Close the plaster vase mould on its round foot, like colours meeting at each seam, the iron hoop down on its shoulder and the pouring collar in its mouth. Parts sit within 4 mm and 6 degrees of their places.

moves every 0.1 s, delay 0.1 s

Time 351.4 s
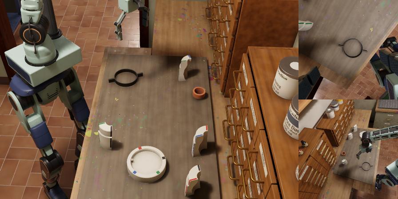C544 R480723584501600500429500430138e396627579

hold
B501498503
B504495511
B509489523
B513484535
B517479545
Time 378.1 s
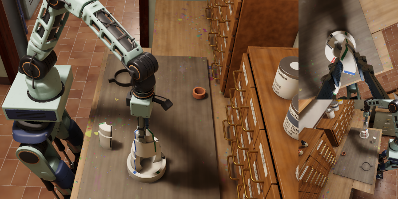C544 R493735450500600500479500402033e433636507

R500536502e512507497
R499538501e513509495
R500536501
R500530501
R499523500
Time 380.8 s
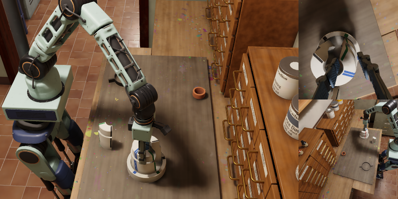C544 R493761450501600500480500402048e441642503

R484475516500505500500
R470482528500508500500
R463491534500511500500
R460499537500513501500
R460504537500513501500
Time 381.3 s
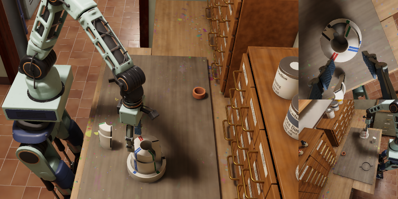C544 R480752462501600499467500406072e424631513

R460506538501513501500
R461508537501513501500
R463510535501512501500
R470509528501507501500
R478507520501503501500
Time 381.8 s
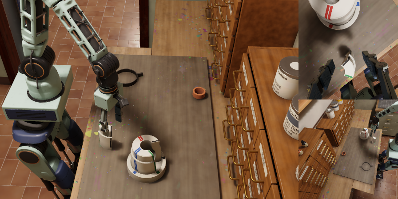C544 R461755480501600499448500415072e407626518

R489504511
hold
hold
hold
R500512499500500500486
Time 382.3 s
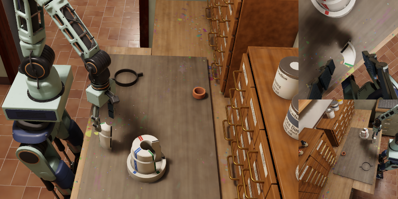C544 R456757486500600500445500416072e402626518

R500523500500499500500
R501524500
R500518500500499500460
R499510500500500500460
R500503500500500500460
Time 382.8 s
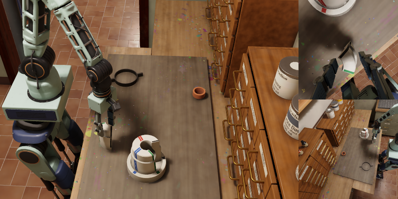C544 R456767486500600500446500416047e413628517

R500500500500500500460
hold
hold
R501498500
R502488499
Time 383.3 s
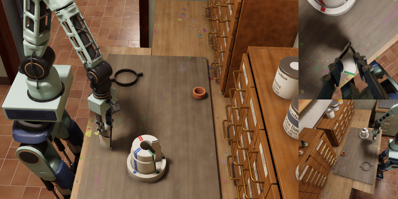C544 R456767486500600500446500416033e413628517

R503476498500497500500
R507464495500487499500
R514457492500477499500
R517457490500470500500
R519460489500466501500
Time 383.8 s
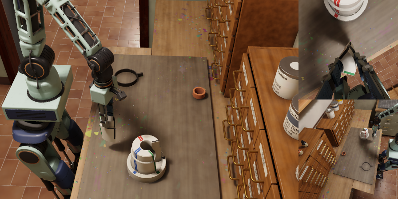C544 R460750483501600500467500405033e402626518

R521462487500464500500
R523464486500464500500
R526469484500465500500
R531473482500464500500
R534480479500464500500
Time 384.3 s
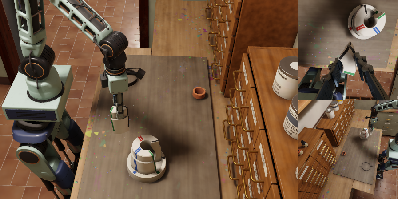C544 R474730475499600500540501408033e406626518

R536486477500464499500
R537493476500464499500
R538497476499465499500
R540501475499467499500
R539505476499470499500
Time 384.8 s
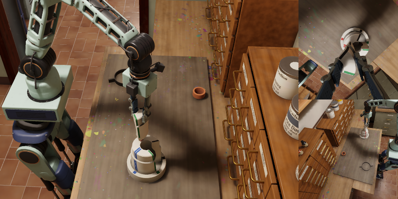C544 R492726463499600500584501447033e423631514

R531512481500481499500
R521515487500492499500e523513493
R510510494
R502503499499500499500
hold
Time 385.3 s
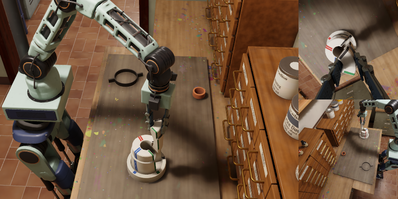C544 R504731456500600500595500468033e438639508

R499499500
R500501500
R499511500500501499500
R498522500499501499500
R498531500
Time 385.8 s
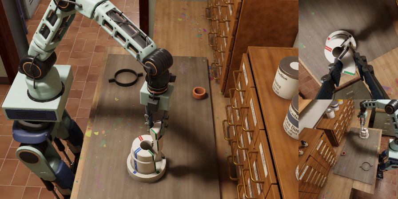C544 R504735456501600500594499467033e437638508

R499536501
R498538500500501500500
R498537500
R498531500
R499522500
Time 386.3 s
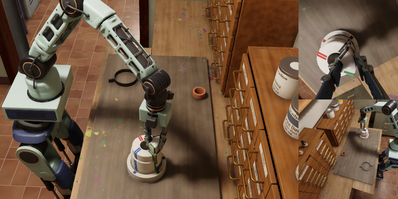C544 R503756456501600499594499466033e444643505

R500515501
R501510500
R501508500
R500507500
R500504500
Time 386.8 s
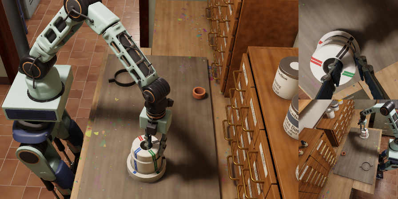C544 R503762456501600499594499466033e446645504

hold
R500503500
hold
R500500500
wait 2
R500500500
R500500500500500500515
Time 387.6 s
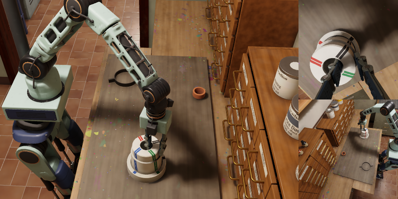C544 R503762456501600499594499466033e446645504

hold
hold
hold
hold
R500491500
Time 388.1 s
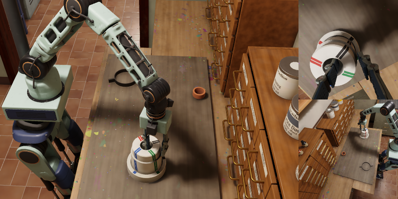C544 R503762456501600499594499466048e446645504

R500479502500500500540
R496474516500500500540
R491477534500500500540
R488486546500501500540
R487496551500502500540
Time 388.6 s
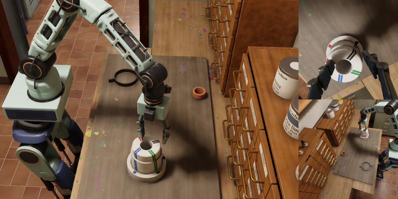C544 R501751466501600499594498466081e439639509

R487502552501503501540
R486503552501503501536
R487504551500503501500
R486506553500503501500
R487508552501503500500
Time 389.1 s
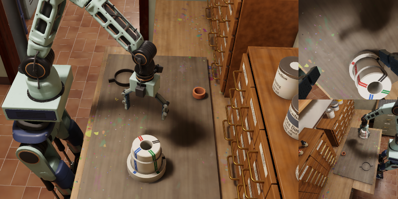C544 R493753497501600498592499460138e426631521

R487509550501502500500
R487511551501502501500
R487513551501503501500
R487514551501503500500
R487514550501503500500
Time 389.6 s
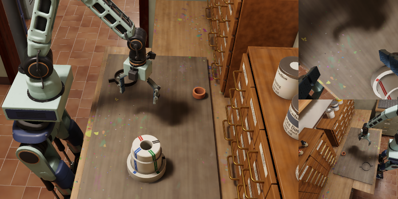C544 R486760524501600499590499455138e421630528

R487515550501503500500
R487515551501503501500e503503520
R487514551
R487514550500502500500
R487515550501503500500
